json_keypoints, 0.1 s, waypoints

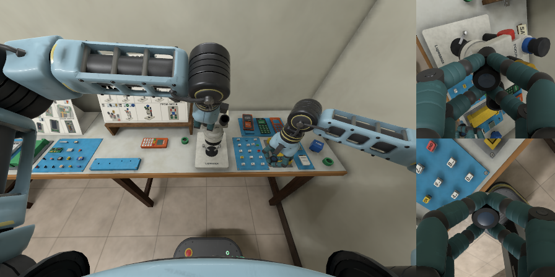R 410 -254 910, 1 0 -100, -74 -67 0, 0, tips 20 -5 130, 19 9 130, -19 9 130, -19 -9 130. L 460 4 1076, 52 3 -86, 84 -23 50, 1, tips 20 9 130, 19 -9 130, -19 -6 130, -19 7 130. Base. Head 0 50. Camera 130 -1 1370, 64 0 -77, 0 -100 0
{"right": {"points": [409.6, -253.4, 1029.7, 417.8, -246.9, 909.7, 402.9, -260.3, 909.6], "thumb": [19.7, -5.1, 129.6], "index": [18.6, 8.6, 129.5], "middle": [-18.6, 9.3, 129.9], "ring": [-18.6, -8.5, 129.9]}, "left": {"points": [397.7, -0.3, 1178.9, 468.6, 1.2, 1081.5, 450.7, 6.0, 1070.9], "thumb": [19.7, 8.9, 129.5], "index": [18.6, -8.7, 130.2], "middle": [-18.6, -6.0, 129.7], "ring": [-18.6, 6.7, 130.3]}, "base": [0.0, 0.0, 0.000], "head": [-0.001, 0.872]}

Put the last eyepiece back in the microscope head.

{"right": {"points": [410.3, -250.6, 1033.7, 417.8, -242.9, 913.7, 402.9, -256.2, 913.6], "thumb": [18.8, 0.9, 126.8], "index": [18.6, -0.9, 124.7], "middle": [-18.6, -1.4, 125.0], "ring": [-18.6, 2.2, 125.0]}, "left": {"points": [400.4, 0.7, 1179.9, 469.5, 1.6, 1081.2, 452.6, 6.2, 1071.5], "thumb": [18.1, 2.3, 127.0], "index": [18.6, 3.4, 124.6], "middle": [-18.6, 4.4, 124.3], "ring": [-18.6, -5.1, 124.5]}, "head": [-0.003, 0.871]}
